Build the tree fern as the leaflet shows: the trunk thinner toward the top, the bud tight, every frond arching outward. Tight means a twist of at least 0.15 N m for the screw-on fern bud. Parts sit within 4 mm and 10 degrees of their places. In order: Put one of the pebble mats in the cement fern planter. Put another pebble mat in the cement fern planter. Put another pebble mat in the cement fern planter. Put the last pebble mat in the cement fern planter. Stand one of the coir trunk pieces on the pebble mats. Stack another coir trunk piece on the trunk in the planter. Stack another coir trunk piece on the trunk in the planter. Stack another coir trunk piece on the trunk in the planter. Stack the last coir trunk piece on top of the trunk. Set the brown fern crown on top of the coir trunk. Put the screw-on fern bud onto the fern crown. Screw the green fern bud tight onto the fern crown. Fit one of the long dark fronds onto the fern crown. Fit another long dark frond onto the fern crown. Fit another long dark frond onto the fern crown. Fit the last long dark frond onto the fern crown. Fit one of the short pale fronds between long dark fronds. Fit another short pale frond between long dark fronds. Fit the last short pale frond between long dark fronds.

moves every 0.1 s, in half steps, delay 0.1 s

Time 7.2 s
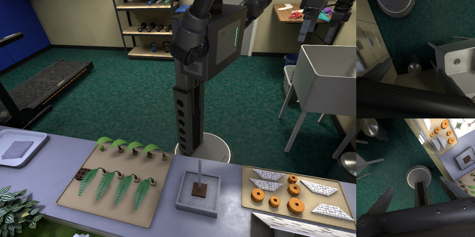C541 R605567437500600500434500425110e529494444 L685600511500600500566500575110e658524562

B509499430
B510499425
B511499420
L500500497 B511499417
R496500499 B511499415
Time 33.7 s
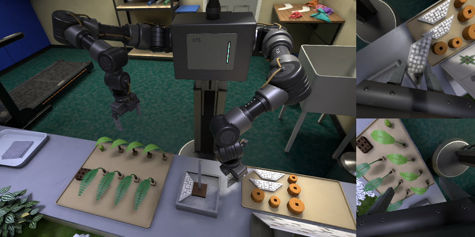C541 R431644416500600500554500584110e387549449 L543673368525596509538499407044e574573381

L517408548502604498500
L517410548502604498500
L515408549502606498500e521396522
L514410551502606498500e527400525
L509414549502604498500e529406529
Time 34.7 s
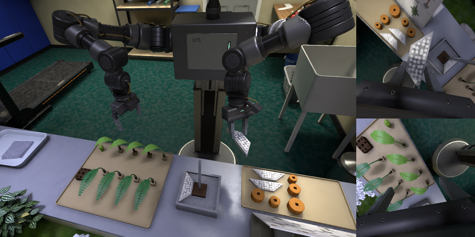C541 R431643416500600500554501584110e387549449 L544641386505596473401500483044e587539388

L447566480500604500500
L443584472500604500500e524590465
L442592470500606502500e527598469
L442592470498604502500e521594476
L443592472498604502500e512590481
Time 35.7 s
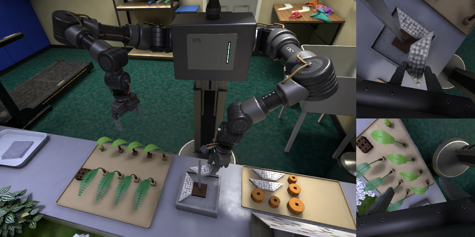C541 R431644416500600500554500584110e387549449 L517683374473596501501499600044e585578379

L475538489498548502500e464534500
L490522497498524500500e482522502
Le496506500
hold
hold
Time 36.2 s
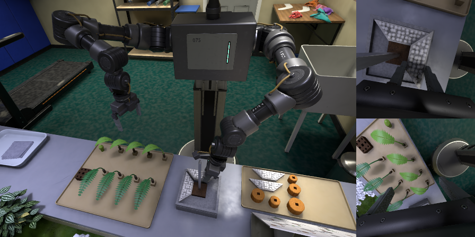C541 R431644416500600500554500584110e387549449 L514688373473596506524500597044e580582379

L500504500506500499500
L500510500512500499500
L500516500514500498500
L500518500510500499500
L502514500
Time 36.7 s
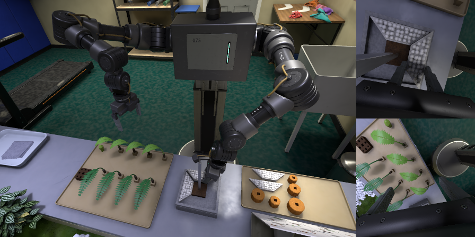C541 R431644416500600500554500584110e387549449 L514691372474596514524493597044e579585380

L502506498
L500500498
L500500498
L500504500494500501500
L500506500488498503500
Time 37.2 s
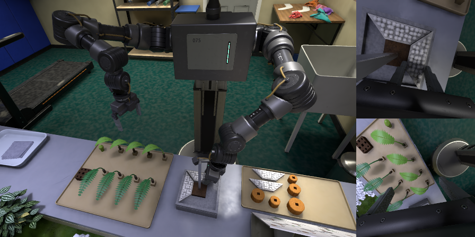C541 R431644416500600500554500584110e387549449 L514692372475596514524492597044e578586380

L500508502488498503500
L502510502492500503500
L502510502
L500510502
hold
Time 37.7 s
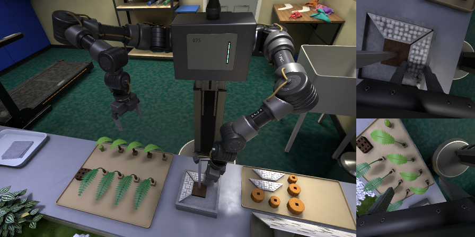C541 R431644416500600500554500584110e387549449 L514694372473596507523499597044e580587380

hold
hold
L500502500500500500500
hold
hold
L500502500500500500510
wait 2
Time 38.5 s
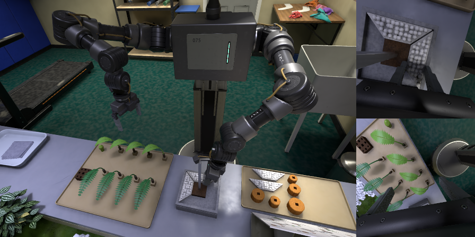C541 R431644416500600500554500584110e387549449 L514694372473596506523500597047e579587380

hold
L502488504
L507466505
L528448513500492500500
L564450529500480500500
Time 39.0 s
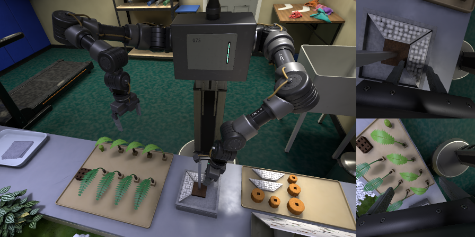C541 R431644416500600500554500584110e387549449 L515690373473596506523500597054e583583379

L589466537500456502500e610492496
L591484526500426502500e617518503
L584500511500404502500e591530508
L576510500500396500500e561522507
L570514498500394500500e541522506
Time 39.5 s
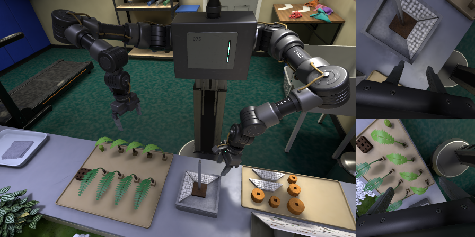C541 R432643416500600500554501584110e387549448 L535685379472596491469500595054e606585380

L568510499500394500500e521514504
L570512500500394500500e508514501
L574512500500394500500e494510501
L575512502500394500500e486506498
L573512504500394500500
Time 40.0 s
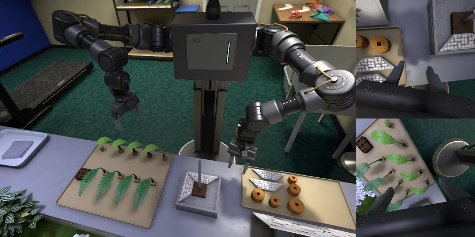C541 R431643416500600500554501584110e387549449 L550688378487596474410500544054e609587380

L573512504498392498500
L573512504498392498500e474504497
L575512506500392498500e479494496
L575510508500392498500
L574510510500394498500
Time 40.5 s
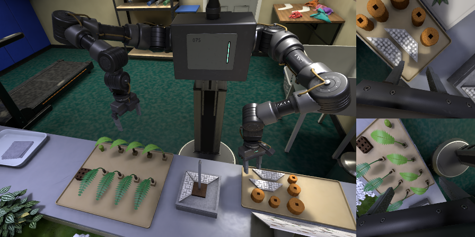C541 R431644416500600500554500584110e387549449 L568690379512595473410499456054e605588380

L572510512500396498500
L561510509500410498500e521500504
L547508509502430498500e514494502
L527504505500458498500e508496501
L510502503500480500500
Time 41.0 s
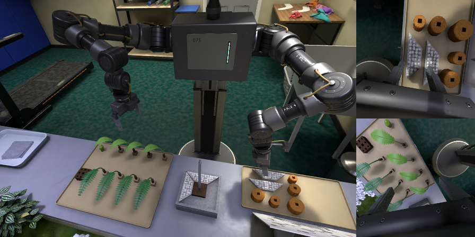C541 R432644416500600500554501584110e387549449 L585693382530595491472500404054e610589381

hold
hold
hold
L502516500500500500496
L504532500
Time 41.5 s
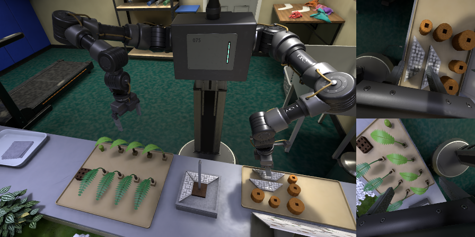C541 R431644416500600500554500584110e387549449 L586694382530595493477500403054e611590381

L504540500
L502534500
L500530502
L500524500
L500516500
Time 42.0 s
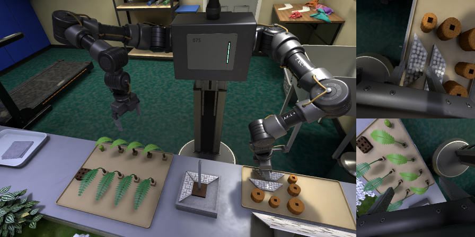C541 R431644416500600500554500584110e387549449 L586702382530595493477500403050e610596382

hold
hold
hold
L500500500500500500460
L500500500500500500460
L500500502500500500460
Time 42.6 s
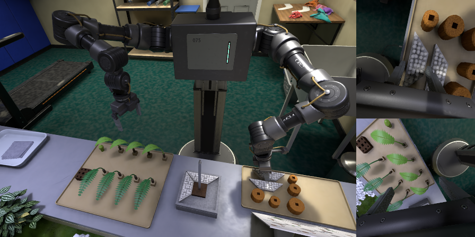C541 R431644416500600500554500584110e387549449 L586703382530595493477500403044e610597382

L500500502500500500490
L498488500500500500490
L498468500500502500490
L479452494500516500500
L444450488500540500500
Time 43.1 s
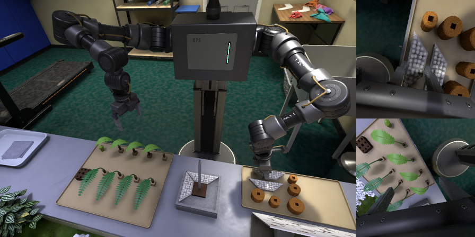C541 R431644416500600500554500584110e387549449 L586699382530595492476500403044e610594381

L409454480500562498500e424462484
L395458477500572498500e414464487
L389460476500576500500e417464493
L391462478500576500500
L391464476500578502500
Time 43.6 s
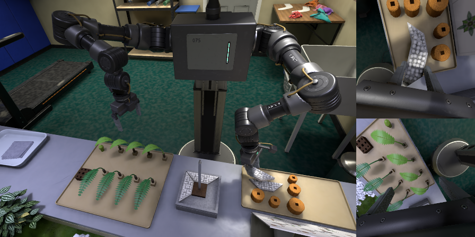C541 R431644416500600500554500584110e387549449 L563689377522595478429500429044e592585379

L390468472500578502500
L390480466500574502500
L391492458498572500500e450486503
L394506453498570500500
L400516449498568500500
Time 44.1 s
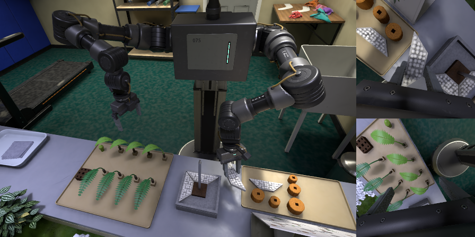C541 R431644416500600500554501584110e387549449 L539684370506595470402500479044e582581379

L419520455500556502500
L440516464500540502500
L463510478500526502500
L485504490
hold
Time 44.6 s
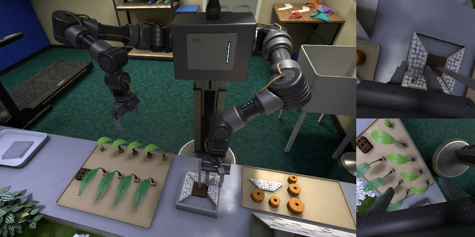C541 R431644416500600500554500584110e387549449 L520688360493595470403500523044e574584381

hold
hold
hold
hold
L500502502500500496500
L498504502497500494500
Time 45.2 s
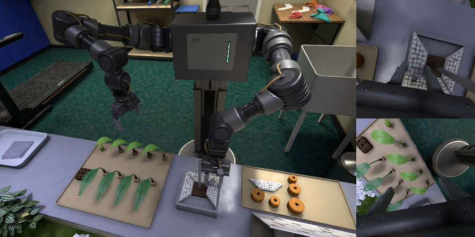C541 R431644416500600500554500584110e387549449 L520688360493595470403500523044e574584381

L498508500497498490500
L498510500496498486500
L498514500
L498514500499500494500
L500510500
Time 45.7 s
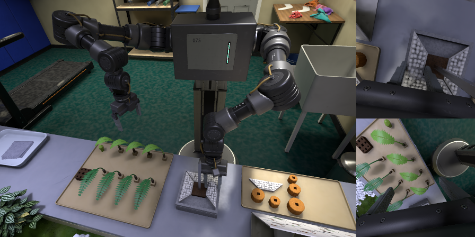C541 R431644416500600500554500584110e387549449 L520691360501595469403508523044e567586382

hold
L498500502
L498500502
L498504500501500506500
L502506500501500512500
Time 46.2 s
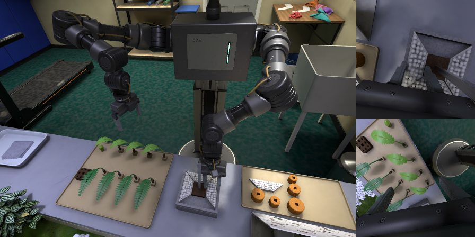C541 R431644416500600500554500584110e387549449 L519692360501595469403508523044e567587382

L504508500504500514500
L504510500503500510500
L502510500501500506500
L502508500
L500504500
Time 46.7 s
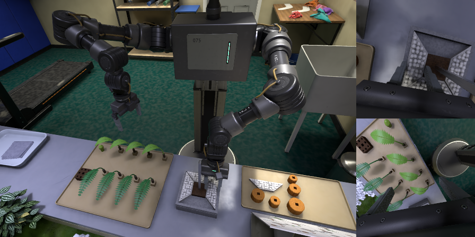C541 R431644416500600500554500584110e387549449 L520694360493595470403500523044e573589381

hold
hold
L500502500502500500512
hold
hold
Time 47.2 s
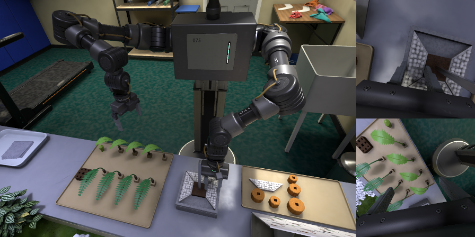C541 R431644416500600500554501584110e387549449 L520694360493595470403500523044e572589381

hold
hold
hold
L504488500
L506466503
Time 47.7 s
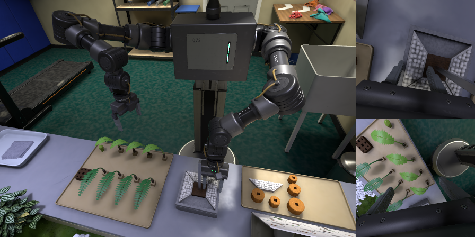C541 R431644416500600500554500584110e387549449 L520694360493595471403500523056e572589381

L528448513498496500500e529454491
L564450531498490500500e551450488
L596468536498468500500e563468489
Re500498500 L615490526498438500500e556492494
L620508513496412498500e538512496
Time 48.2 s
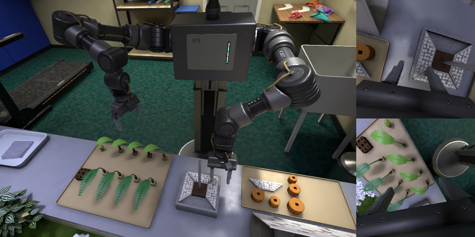C541 R431644416500600500554500584110e387549449 L533685365497595469400500509056e584581379

L621520505494400497500e526526499
L617524503494396497500e524528499
L617522503493394495500
L617522505495394492500
L614522508495398492500e526518501
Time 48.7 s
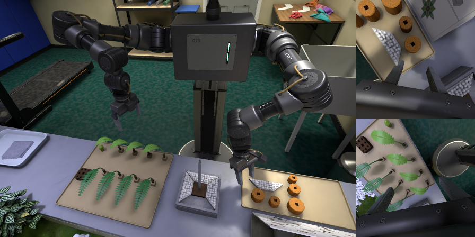C541 R431644416500600500554500584110e387549449 L562689367525593473427500432056e592587379

L599520507497410494500e526508501
L573514506497432494500e522506502
L543508505500458496500e514506500
L518502502500482498500e508506501
Le502500500
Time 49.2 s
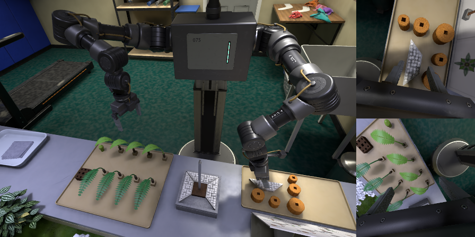C541 R431644416500600500554500584110e387549449 L581693368539591491478500402056e597589379

L500500500
L500502500500500500500
L500502500
L500522502
L500542504500502500500
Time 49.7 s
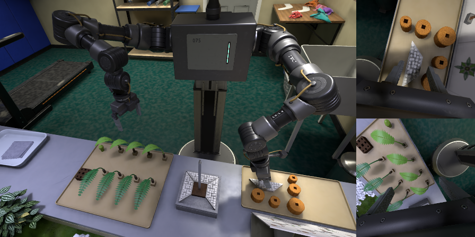C541 R431644416500600500554500584110e387549449 L581693368540591491479500402056e596590379

L502550502
L500546502
L498528500
hold
L500500500
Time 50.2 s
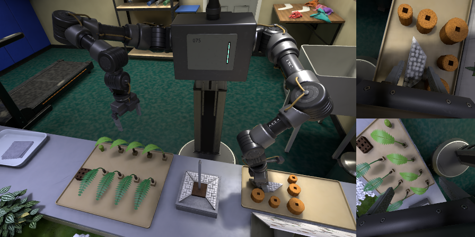C541 R431644416500600500554500584110e387549449 L581703368540591491478500402056e595596380

hold
hold
L500500500500500500460
L500500500500500500460
L500500500500500500460
L500500500500500500460
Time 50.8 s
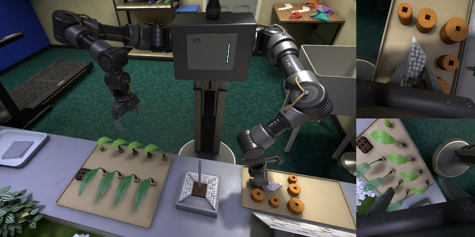C541 R431644416500600500554500584110e387549449 L581703368540591491478500402044e595596380

L500500500500500500490
L500500502500500500490
L500488502500500500490
L500466500500502500500
L500436496500522500500
L497410494500554500500
L493400493500582500500e530404495
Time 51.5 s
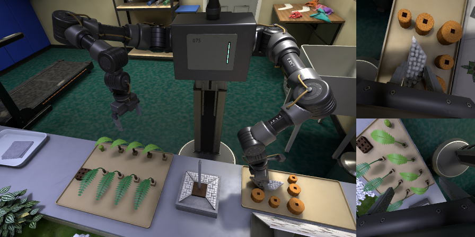C541 R431644416500600500554500584110e387549449 L581695368538591487469500405044e598588379

L485402490500594500500
L468422485500598498500
L449448479500598498500
L427476474500598500500e531490505
L408496472500600500500e533514504
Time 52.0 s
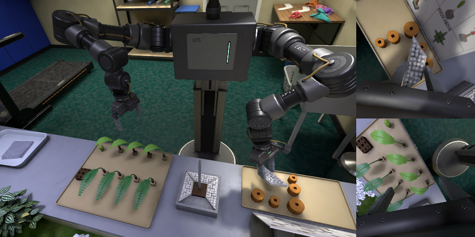C541 R431644416500600500554500584110e387548449 L573676365518591463410500456044e605573380

L396508469500600502500
L390516470500600502500
L386520470500600502500
L386520472500602502500e492520497
L386520472500602502500
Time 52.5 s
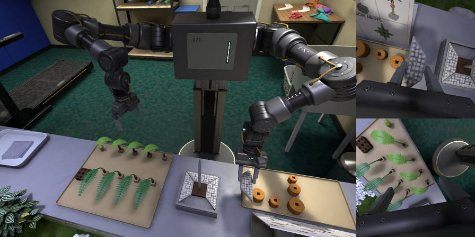C541 R431644416500600500554501584110e387548448 L547679357485592463408501539044e607579380

L388518474500600502500
Re500498500 L389518476500600502500e449534496
L389520476500600502500
L393522480500598502500
L397520479500596502500
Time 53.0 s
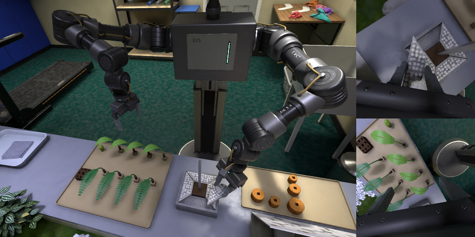C541 R431644416500600500554501584110e387548449 L521684351462592488468500595044e592585379

L414516483500584502500e383536513
L434510487498564502500
L461506494498538500500
L483502496498516500500
hold
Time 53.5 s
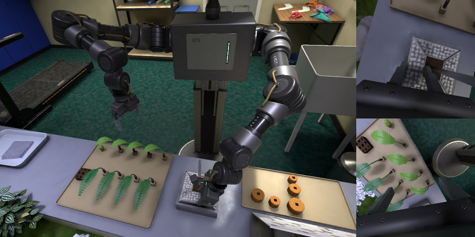C541 R431644416500600500554500584110e387548449 L504687348461591510523500597044e570591382

hold
L502498500
hold
L500500502496500500500
L500504502494500503500
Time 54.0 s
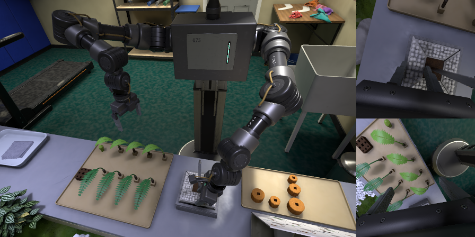C541 R431644416500600500554500584110e387548449 L504687348461591509523500597044e571591382

L500508502490500503500
L500510502488500503500
L500512502490500503500
L502514500
L502510502498500500500e506518499
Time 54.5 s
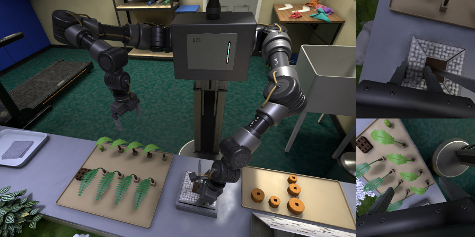C541 R431644416500600500554500584110e387548449 L504690348459591502523508597044e574592381

L500504502e508514501
hold
L500502504
L500502500506500499500
L500506500512500497500
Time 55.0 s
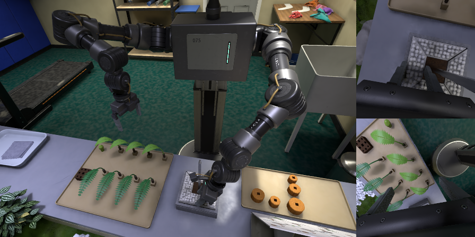C541 R431644416500600500554500584110e387548449 L504691348459591502523509597044e574594381

L500510498514500496500
L500512498510500497500
L500510500
L500508500
hold
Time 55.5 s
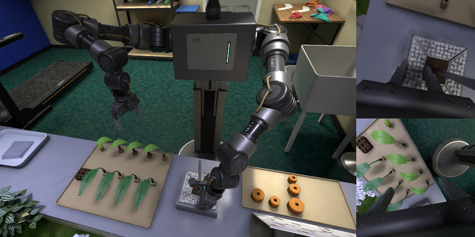C541 R431644416500600500554500584110e387548449 L504694348461591509523500597044e569597383

hold
hold
L500500500500500500513
hold
hold
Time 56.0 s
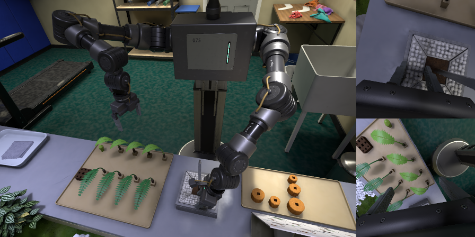C541 R431644416500600500554500584110e387548449 L504694348460591509523500597057e569598383

hold
L500496500
L502476498
L509454489
L530444462500498502500
L558450443502494502500
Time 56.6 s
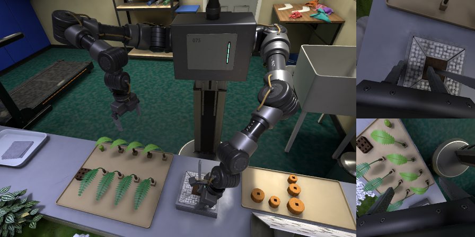C541 R431644416500600500554500584110e387548449 L505688346460591509523500597057e572592382

L587462450503486506500
L606470472501476512500
L616476495502468516500
L619476503502466518500
L618478509500466518500
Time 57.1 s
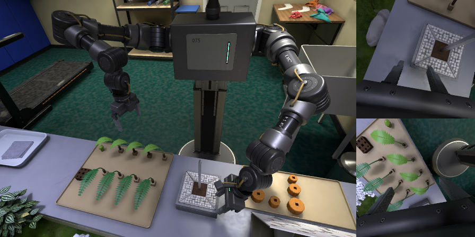C541 R431644416500600500554500584110e387548449 L527680339452588502506500600057e603588380

L614480510500466516500
L616480507500466516500
L617478505498466516500
L619480507498466516500
L617480507496464517500
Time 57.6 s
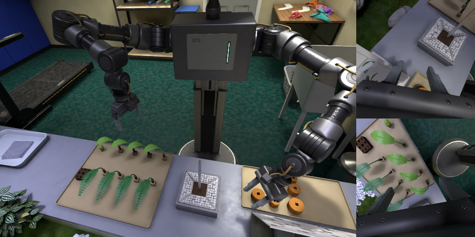C541 R431644416500600500554500584110e387548449 L556675340442580486477501597057e639588391

L620482509496464517500
L617480507494466515500
L621482507494466515500e594498586
L617490505492468515500
L607514504491470513500
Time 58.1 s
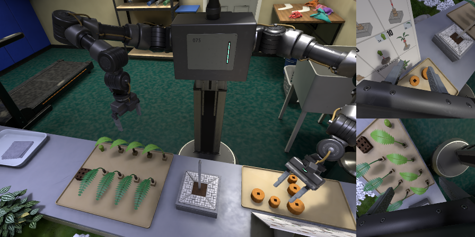C541 R431644416500600500554500584110e387548449 L585670342440571464449500586057e664589412

L589546504493474511500
L555578502497484506500
L524594501498492502500
L502584500
L500562500
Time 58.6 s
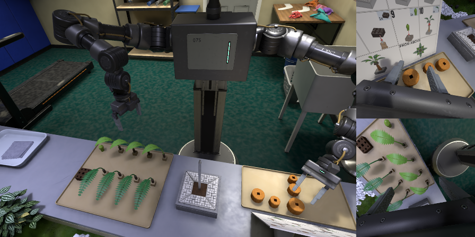C541 R432643416500600500554501584110e387548449 L601683343441566452437500577057e667597418

L500532500
L500514502
hold
hold
hold
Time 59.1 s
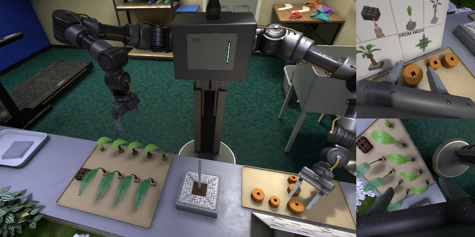C541 R431644416500600500554501584110e387548449 L601691343442566452436500577057e665602416

L500498500500500500513
hold
hold
hold
L500508500
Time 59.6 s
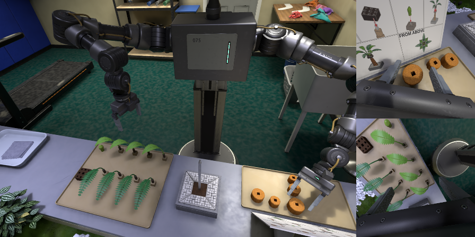C541 R431644416500600500554500584110e387548449 L601691343442566452436500577070e665602416

L502520500
L502534502
L502544500
L500546502
L500536500
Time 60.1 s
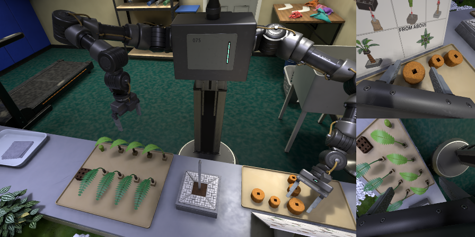C541 R431644416500600500554500584110e387548449 L601698343442566452437500577070e662607415

L500524500
hold
hold
hold
L500500500500500500460
L500500500500500500460
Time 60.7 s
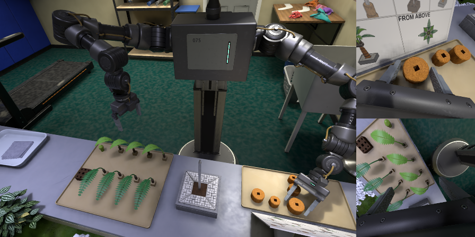C541 R431644416500600500554500584110e387548449 L601702343442566452436500577070e660609414

L500500502500500500460
L500498502500500500460
L500496500500500500490e500492496
L498476500500500500490
L492456501500500500490
